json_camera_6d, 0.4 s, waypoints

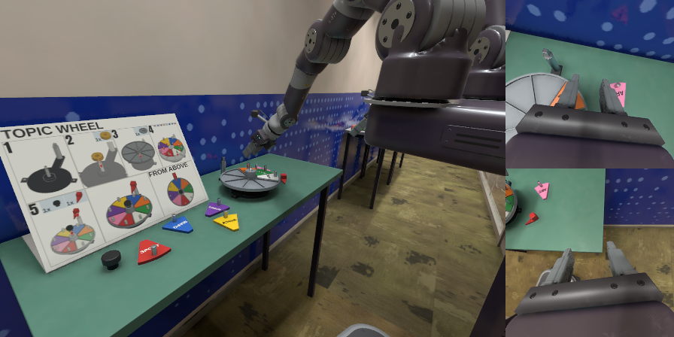R 434 -157 1037, -58 64 51, 45 -28 85, 62. L -10 -66 965, -57 52 64, 62 -24 75, 40. Base. Camera 361, 3 -95 -32
{"right": {"position": [0.434, -0.157, 1.037], "rotation": [-0.683, -0.720, 0.125, 0.449, -0.278, 0.849], "gripper": 0.062}, "left": {"position": [-0.010, -0.066, 0.965], "rotation": [-0.538, -0.821, 0.190, 0.623, -0.236, 0.746], "gripper": 0.040}, "base": [0.000, 0.000, 0.000]}

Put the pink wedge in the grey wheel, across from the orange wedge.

{"right": {"position": [0.434, -0.157, 1.037], "rotation": [-0.683, -0.720, 0.125, 0.450, -0.279, 0.848], "gripper": 0.062}, "left": {"position": [0.006, -0.064, 1.019], "rotation": [-0.300, -0.871, 0.388, 0.899, -0.122, 0.421], "gripper": 0.040}, "base": [0.000, 0.000, 0.000]}
